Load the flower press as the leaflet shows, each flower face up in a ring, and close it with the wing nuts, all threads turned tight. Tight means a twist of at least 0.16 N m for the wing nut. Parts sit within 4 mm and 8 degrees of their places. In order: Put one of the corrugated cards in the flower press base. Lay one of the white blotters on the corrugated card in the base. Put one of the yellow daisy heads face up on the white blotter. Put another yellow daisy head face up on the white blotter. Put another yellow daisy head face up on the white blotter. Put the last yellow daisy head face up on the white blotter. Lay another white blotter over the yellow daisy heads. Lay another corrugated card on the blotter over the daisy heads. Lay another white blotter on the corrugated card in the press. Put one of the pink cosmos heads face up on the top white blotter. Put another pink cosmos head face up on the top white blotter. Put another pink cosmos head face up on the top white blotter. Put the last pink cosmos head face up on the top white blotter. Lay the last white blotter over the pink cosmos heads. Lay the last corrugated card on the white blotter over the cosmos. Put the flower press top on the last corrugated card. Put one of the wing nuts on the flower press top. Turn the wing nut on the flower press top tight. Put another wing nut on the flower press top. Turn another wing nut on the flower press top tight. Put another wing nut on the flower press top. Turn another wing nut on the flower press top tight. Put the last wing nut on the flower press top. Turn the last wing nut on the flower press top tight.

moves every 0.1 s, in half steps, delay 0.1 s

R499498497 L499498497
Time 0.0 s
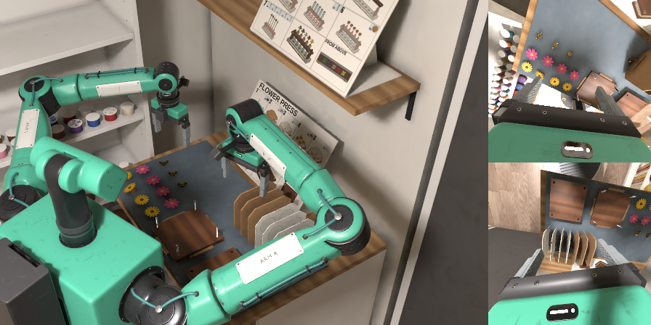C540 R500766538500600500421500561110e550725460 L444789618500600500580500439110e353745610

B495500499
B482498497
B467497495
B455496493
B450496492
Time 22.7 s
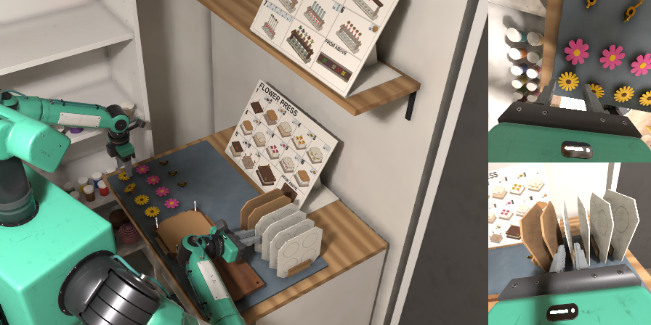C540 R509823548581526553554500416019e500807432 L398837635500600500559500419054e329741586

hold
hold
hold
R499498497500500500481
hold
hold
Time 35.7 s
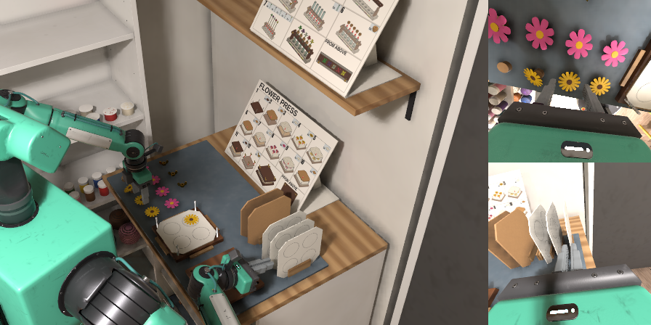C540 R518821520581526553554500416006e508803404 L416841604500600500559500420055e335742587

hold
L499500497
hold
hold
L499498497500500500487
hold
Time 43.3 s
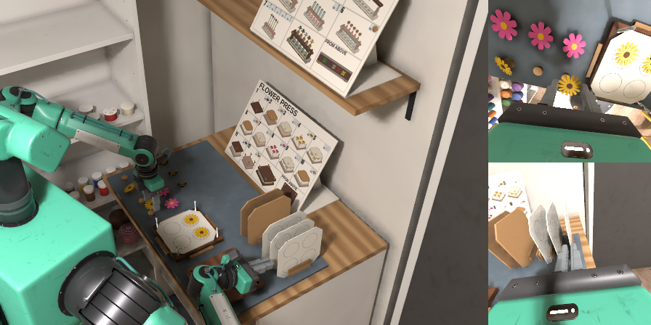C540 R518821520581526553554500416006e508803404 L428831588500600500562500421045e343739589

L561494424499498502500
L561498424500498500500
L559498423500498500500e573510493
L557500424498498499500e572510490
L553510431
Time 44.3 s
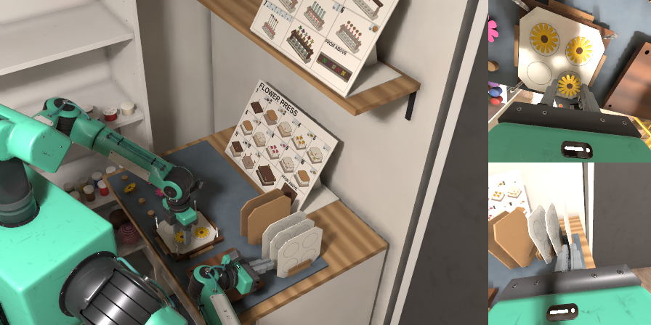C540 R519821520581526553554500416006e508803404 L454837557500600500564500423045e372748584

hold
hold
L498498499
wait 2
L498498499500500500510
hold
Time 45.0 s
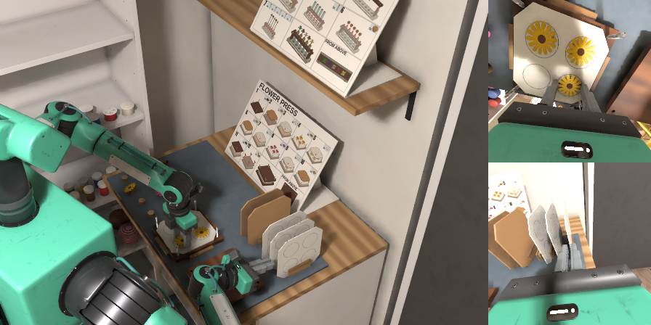C540 R519821520581526553554500416006e508803404 L453840557500600500564500423045e372750584

hold
hold
L499486497
L499464497e502478505
L487450511e484466512
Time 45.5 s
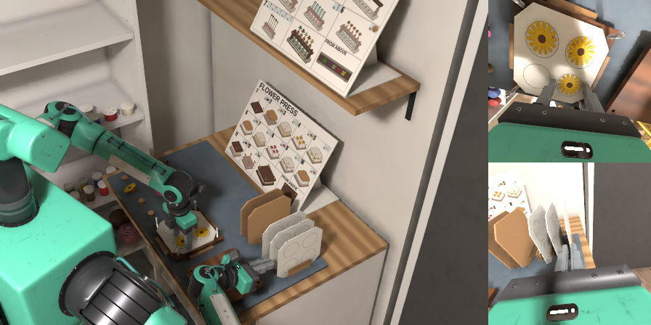C540 R519821520581526553554500416006e508803404 L453840557500600500564500423055e372749584

L470446533498498496500
L453458554498500492500
L441480568497500489500
L436494576497500489500
L436500576497500489500e408490503
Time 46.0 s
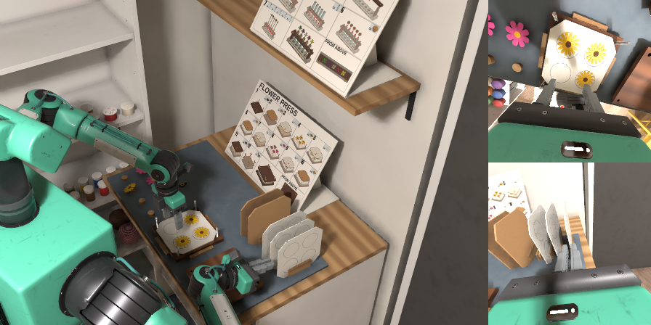C540 R519821520581526553555500416006e508803404 L445829568506600499565495424055e357742588

L437498575498500487500e413486499
L437498575498500487500
L437500575497500489500
L436500576497500489500
L436502576498500487500
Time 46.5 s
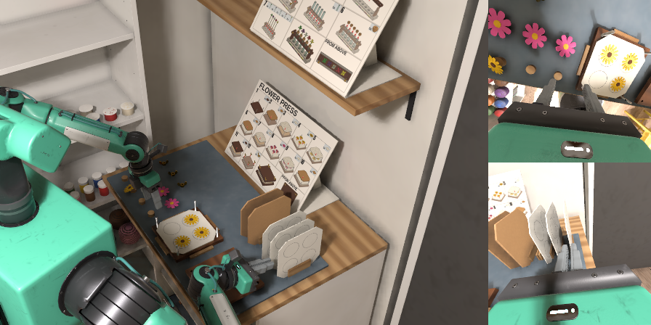C540 R518821520581526553555500416006e508803403 L427829589516599496563486424055e332740587

L435508574498500487500e442498485
L437510575498500487500e451498486
L440514574497500489500e459502486
L443518569499498490500
L449522561499498490500
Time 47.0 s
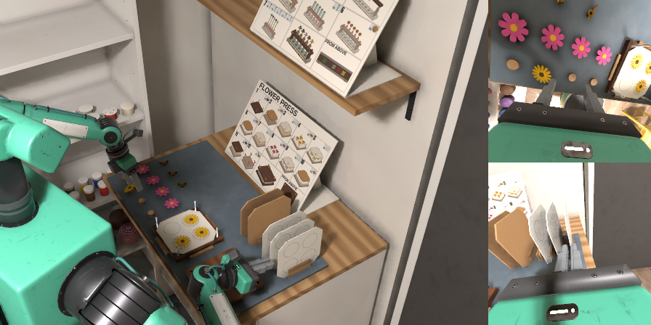C540 R518821520581526553555500416006e508803404 L412831608527596493561477424055e316740583

L463522541499500493500
L483516518
L497510501
hold
hold
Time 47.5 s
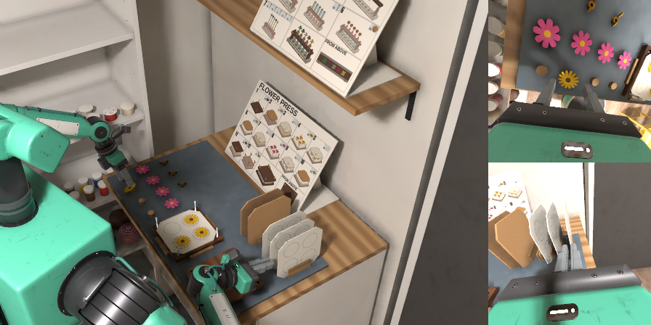C540 R518821520581526553554500416006e508803404 L402837619533594492560473425055e313743581

hold
hold
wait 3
L502498497
hold
hold
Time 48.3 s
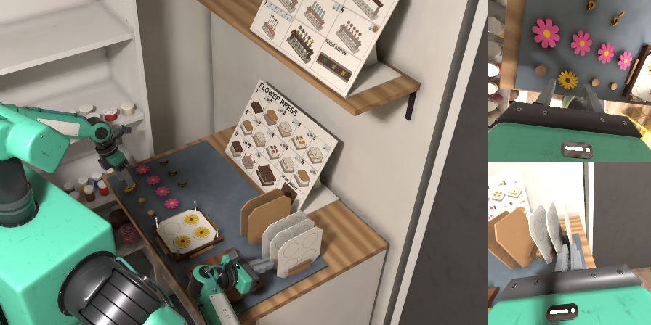C540 R518821520581526553554500416006e508803404 L402837619533594492560473425055e313743581

L501496498
hold
L502496497501500503500
L502496497502500513500
L505494496506498526500
L507492495508496539500
L507490495510496543500
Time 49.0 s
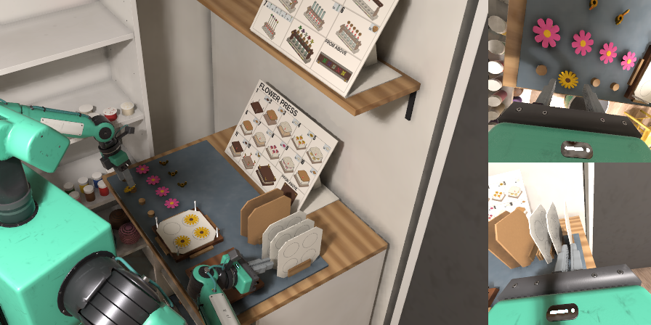C540 R518821520581526553554500416006e508803404 L403837619523597494563480425055e317742583

L505492498509498533500e559486517
L501494498505498516500
L499496497502500505500
L498498496
hold
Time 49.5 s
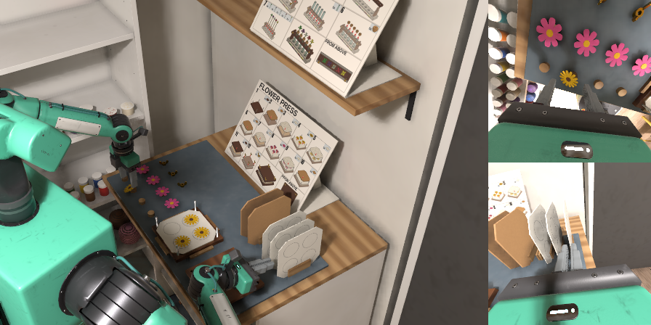C540 R519821520581526553554500416006e508803404 L404836619500600500567500426055e327739586

hold
hold
L498500499500512491500
L496502500501528482500
L493506501500540475500
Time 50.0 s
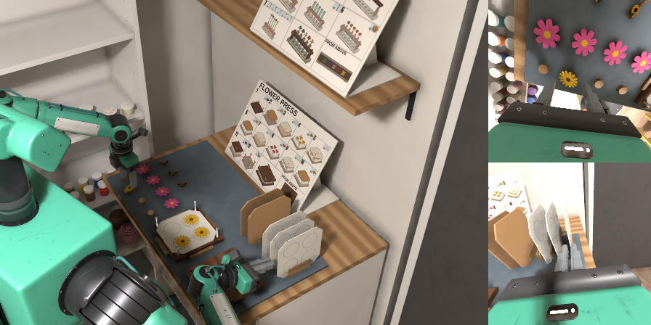C540 R519821520581526553554500416006e508803404 L404836619504600500561497421055e326739586

L493506501501548470500
L492506502502550469500
L495504502501544470500
L497500498502528480500
L499498497500514491500
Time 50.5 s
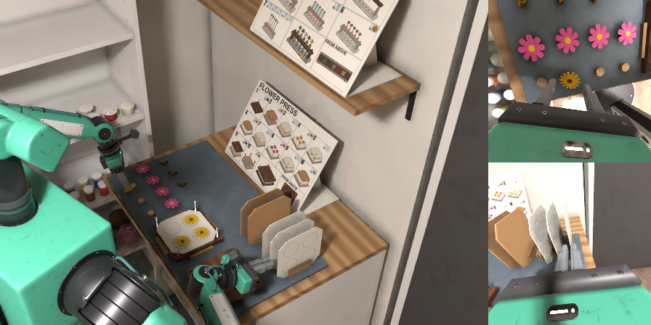C540 R518821520581526553555500416006e508803403 L402838620527596494525487404055e316743582

L500498496
hold
hold
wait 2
L506514497502500501500
L512530495e526512508
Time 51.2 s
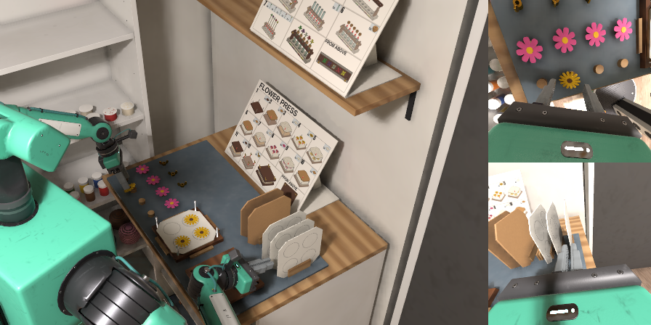C540 R518821520581526553554500416006e508803404 L402838620530595492519486403055e314743582

L512528495
L506514497
L502506497
L499500497
hold
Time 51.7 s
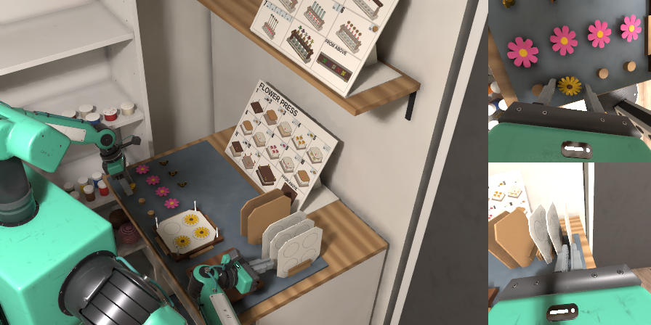C540 R518821520581526553554500416006e508803404 L404844619530595493519487403055e318745583

hold
R501500498500500500513 L501496498500500500487
hold
R499498497 L499498497
hold
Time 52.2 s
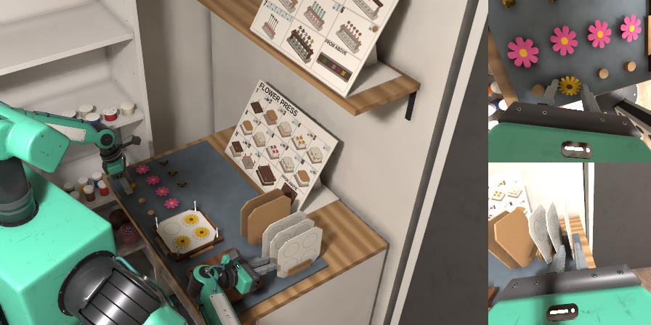C540 R518821520581526553554500416019e508803404 L404844619530595492519486403045e318745583

R501498498 L499494497
R510502503 L499474497501500503500
R518506508 L505454491502500504500
R525508512 L526448466502500508500
R529508514 L545454440502500513500
R525506512 L560462426504500514500e541480516
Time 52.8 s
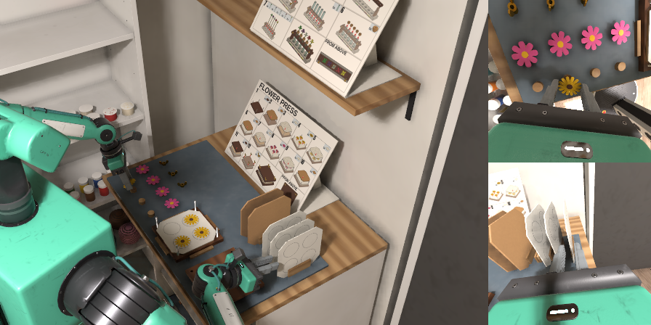C540 R522822522581525553554500416019e509803405 L406837617527596493519488403045e317742583

R517504507500498500500 L562470423504500514500e552484518
L563476421504500514500e557492516
R501498498 L564482419502500513500e567500515
L564488419502502513500e579498515
L564494419502502513500
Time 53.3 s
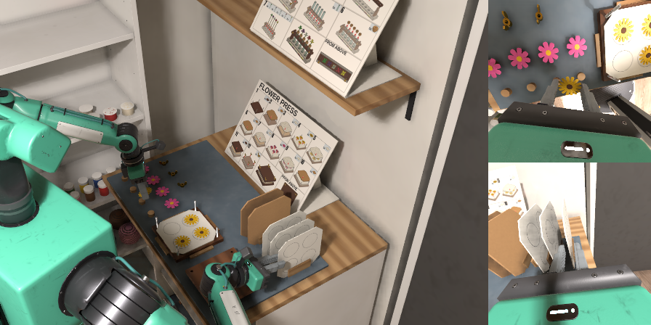C540 R526823524581525553555500417019e510802406 L421830599516599496521493402045e330739587

L565498417504500514500
L566498420504500514500
L560508426503500511500
R499498497 L550522436501500510500e586514494
L527542460
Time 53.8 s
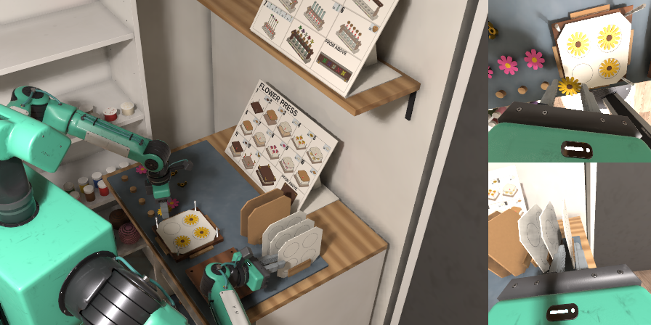C540 R526823524581526553555500417019e510802406 L439829577504600499521499402045e353741588

L512552484
L500542496500500500500
L498520499
L498506499
hold
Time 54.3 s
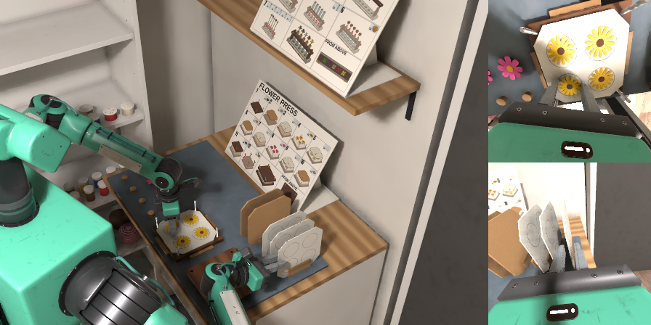C540 R526823524581526553555500417019e510802406 L445840570500600500521500402045e362746587

hold
hold
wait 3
L497500498
hold
hold
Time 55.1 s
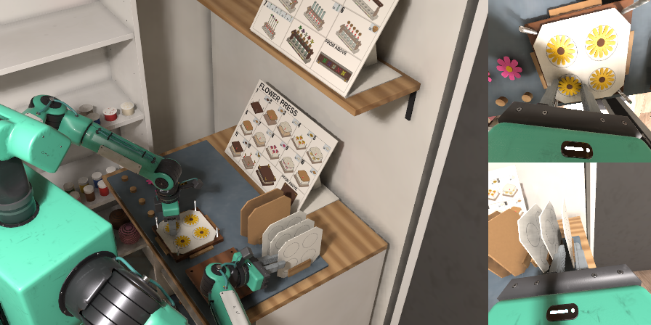C540 R526823524581526553555500417019e510802406 L444840570500600500521500402045e362746587

L498498499
hold
R498498499500500500481 L498498499500500500510
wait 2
R499498497
R498496496 L501494498
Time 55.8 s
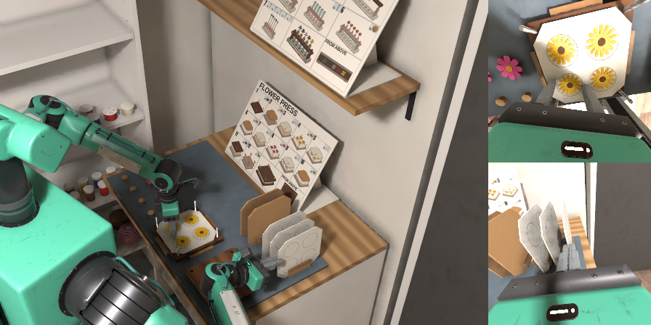C540 R526823524581526553555500417001e510802406 L444840571500600500520500402055e362746587

R485480489 L499476497
R471460479 L496456502
R451442468502500501500 L486446524501496498500
R438434460e501498489 L475448548500494500500
R425438453503500502500 L465466570500494500500
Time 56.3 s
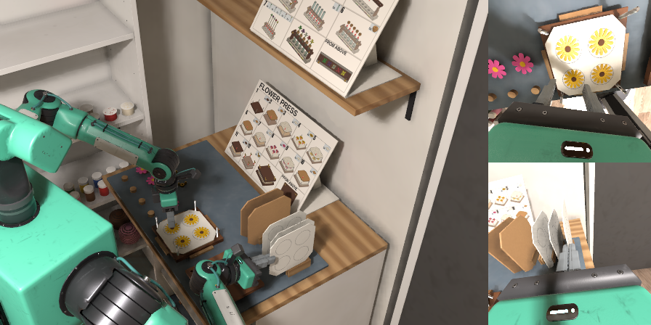C540 R518814519580526553555501417001e510802404 L443831574500600500522500403055e359743588

R421446449505502503500 L459488585500492500500e463482504
R418452447505502503500 L458498591500490500500e464488503
R417456448507500504500 L459498589500490500500
R410464456514500508500 L458500587500492500500
R405472474521502512500 L457498588502492501500
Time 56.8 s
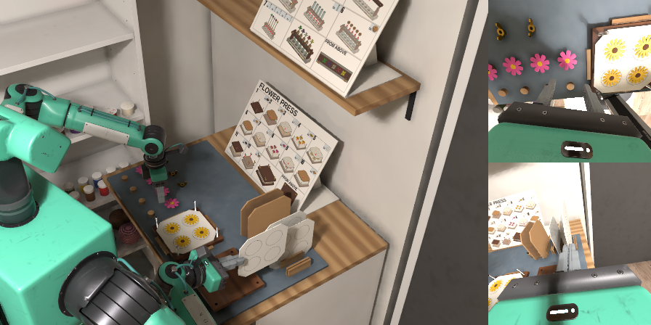C540 R496801506579527555555507417001e505805400 L432829598500600499530499405055e347738589

R412494510530502519500 L459500589502490501500
R424518545540502527500 L459502589500490500500e491500500
R436532565544502532500 L459506589500492500500e494500499
R442534570544502532500 L459508589503492499500e498508499
R445536570544502532500 L459512585502490501500e504514498
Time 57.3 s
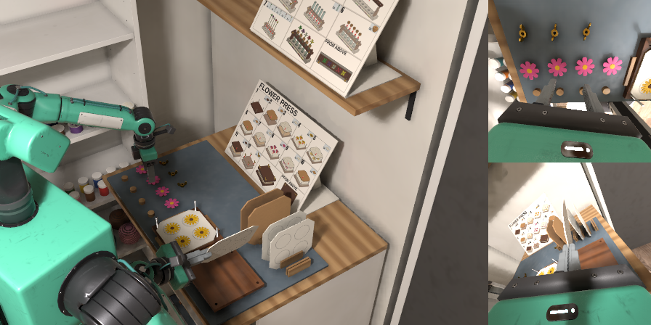C540 R476803514575525562547546425001e488816407 L420830622500600499538499407055e342739589

R444536571544502532500e447520541 L460514583502490501500e517516498
R445534570544500532500e450514540 L465520574500492500500e523520497
R445536570544500532500e448512539 L472522562501492498500
R445536570544500532500e444512542 L485520535
R445534570544500532500e444510546 L494512510502498501500
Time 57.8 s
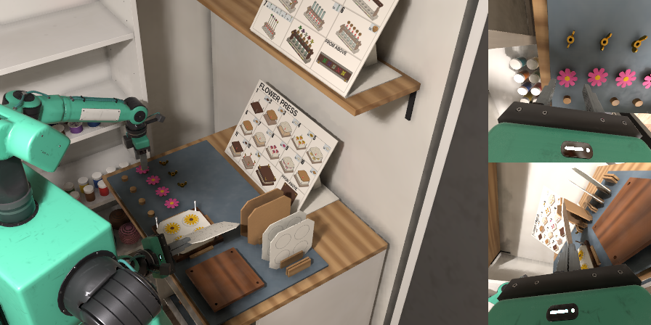C540 R462812532570520569529580448001e473821417 L411835642500600499545499410055e345743588

R446534568544502532500e446506550 L501504498
R446534566544502532500
R450532564541500530500
R458528554534500526500
R474516534522500517500
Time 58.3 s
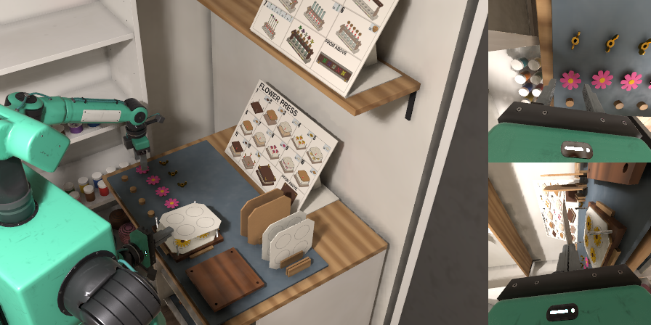C540 R446822553567509574499599488001e458823430 L411837644500600500545500411055e346744588

R488506514511500509500
R496502502
hold
hold
hold
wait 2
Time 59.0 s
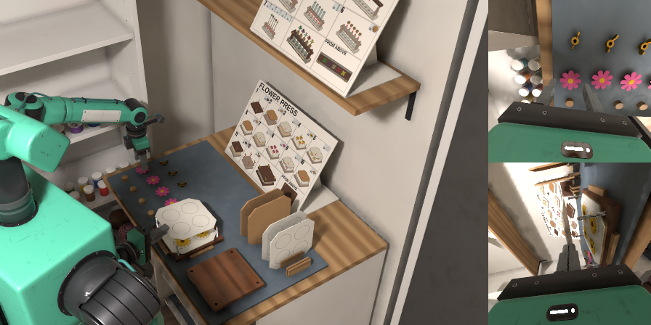C540 R443824557567508574493600496001e454822435 L411837644500600500545500411055e346744588

R502498497 L501496494
R503498495
R502498497
hold
hold
R499514497
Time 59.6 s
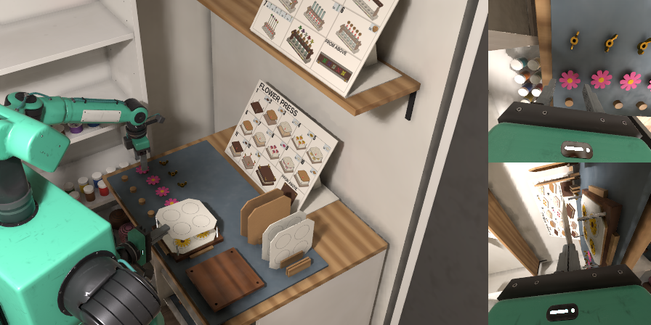C540 R444824557567508574493600496001e454822434 L411837643500600500545500411055e346744588

R498530499
R498540499
R501540498
R501530498
R499516497
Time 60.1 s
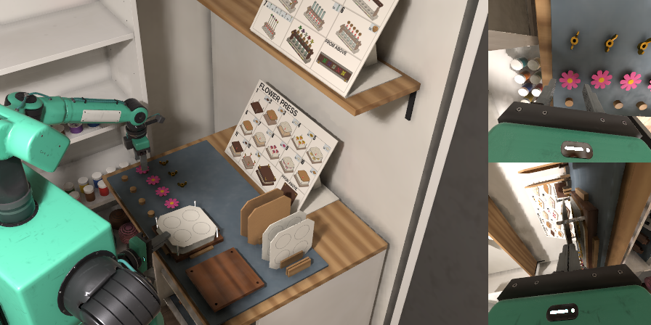C540 R444833557567507574494600496001e453822435 L411837643500600500545500411055e346744588

R499506497
hold
hold
hold
R502498497500500500510
R502498497500500500507
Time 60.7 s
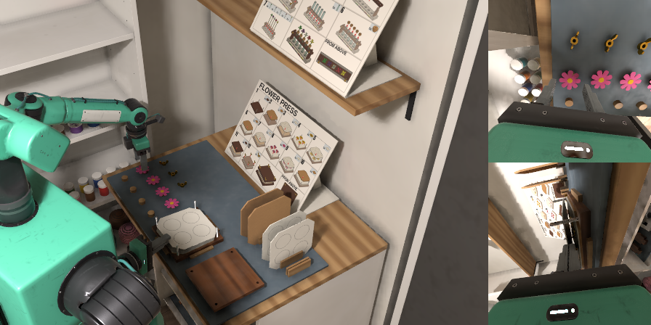C540 R444835557567507574493600496001e453822435 L411837643500600500545500411055e346744588

R499498497
hold
R494498494
R486498488
R479496484
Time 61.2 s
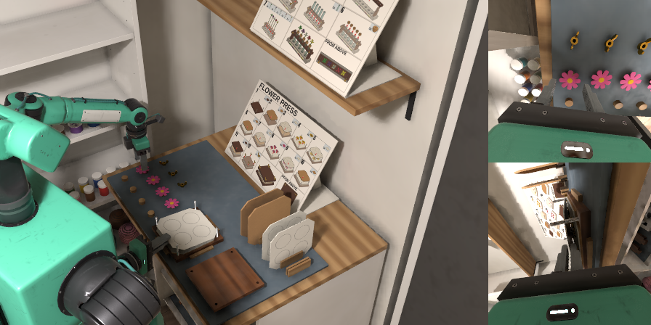C540 R444835557567508574493600496006e452822435 L411837643500600500545500411055e346744588

R476496482
R481478485494500494500e496500500
R490446490481500485500e502498504
R506430494469498478500
R524436495462498474500
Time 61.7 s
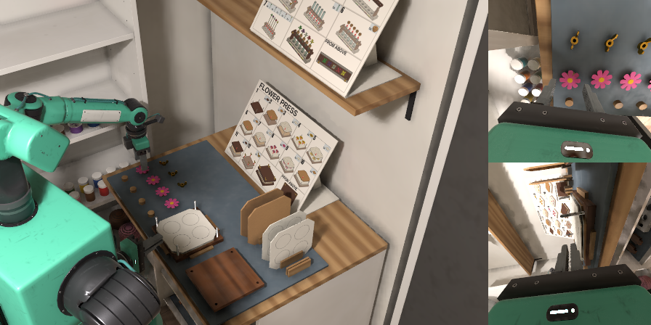C540 R438829554567509574499599489006e451823433 L411837643500600500545500411055e346744588

R539452492461498471500
R549464491460498468500
R556474490459498470500
R558480491459498470500
R559482490459498470500e546490512
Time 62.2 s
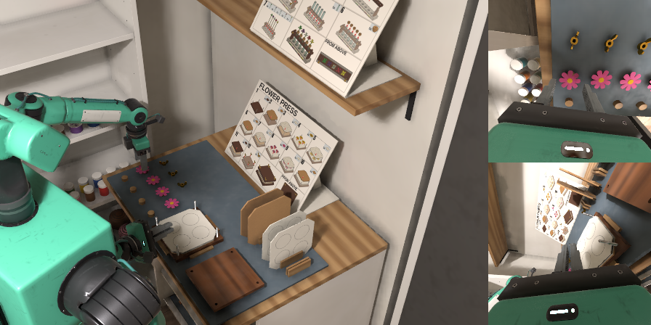C540 R449817552569519570524585454006e457822433 L411837643500600500545500411055e346744588

R560482488459500470500
R563484490459500470500
R562484492459498470500
R563488494459498470500
R567492499461498471500
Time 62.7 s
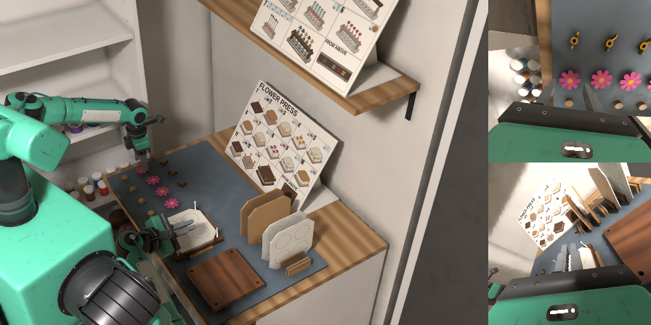C540 R465814550574525563545551427006e470819435 L411837643500600500545500411055e346744588

R575504510461498471500
R579518522462498474500
R579528531469498478500
R570532535476500482500
R551528527484500488500
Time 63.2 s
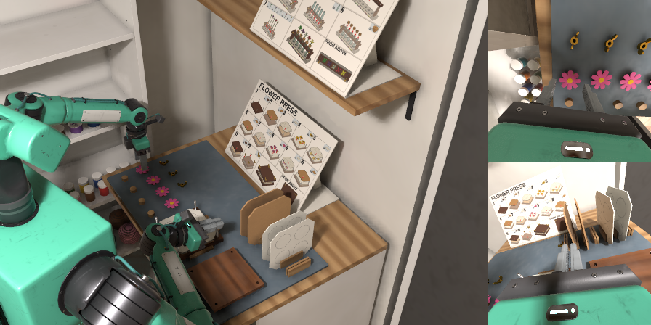C540 R485817555579526555554510417006e482813440 L411837643500600500545500411055e346744588

R529516514491498495500
R510504503
R503500499500500500500
hold
R499498497
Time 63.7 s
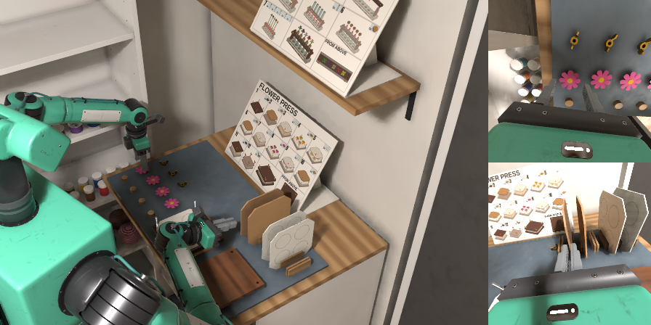C540 R493821559581526553555500417006e484811443 L411837643500600500545500411055e346744588

hold
hold
hold
R510500503500500500513
R517502510
R525504516
